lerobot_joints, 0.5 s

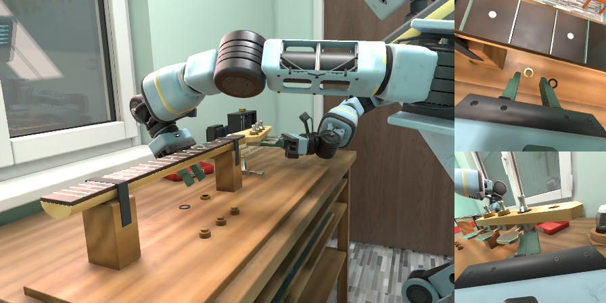R joints 112 30 -114 113 -49 -53 -57, 551 32 98, 71 70 10, 70 -72 1, 0. L joints 135 30 -129 49 131 -106 19, 559 347 65, -57 -8 -82, -13 99 0, 40. Torso joints 303. Base. Camera 8 975 286, 57 -80 -19, -82 -58 -5
{"right_j1.pos": 111.9, "right_j2.pos": 29.7, "right_j3.pos": -113.6, "right_j4.pos": 113.2, "right_j5.pos": -49.1, "right_j6.pos": -52.7, "right_j7.pos": -56.8, "right_grip.pos": 0, "left_j1.pos": 134.6, "left_j2.pos": 29.6, "left_j3.pos": -128.9, "left_j4.pos": 49.1, "left_j5.pos": 131.5, "left_j6.pos": -105.5, "left_j7.pos": 18.8, "left_grip.pos": 36, "t1.pos": 302.8, "forward.pos": 0.0, "left.pos": 0.0, "turn_left.pos": 0.0}

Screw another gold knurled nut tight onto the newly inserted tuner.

{"right_j1.pos": 111.7, "right_j2.pos": 29.7, "right_j3.pos": -113.3, "right_j4.pos": 113.2, "right_j5.pos": -50.0, "right_j6.pos": -53.1, "right_j7.pos": -56.5, "right_grip.pos": 0, "left_j1.pos": 135.0, "left_j2.pos": 32.8, "left_j3.pos": -128.7, "left_j4.pos": 57.0, "left_j5.pos": 130.5, "left_j6.pos": -101.3, "left_j7.pos": 22.3, "left_grip.pos": 36, "t1.pos": 303.2, "forward.pos": 0.0, "left.pos": 0.0, "turn_left.pos": 0.0}
